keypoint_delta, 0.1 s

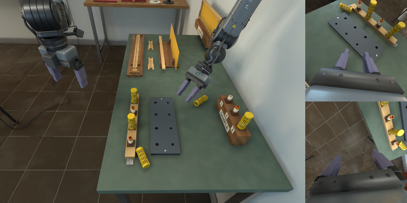R -273 355 448, 0 100 0, 95 0 -31, 94. L 151 485 516, -54 72 -43, -62 0 78, 43. Base. Camera 576, 2 71 70, 100 -3 0

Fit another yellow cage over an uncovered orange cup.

R500500500 L544499521518520514518520514 B500500500
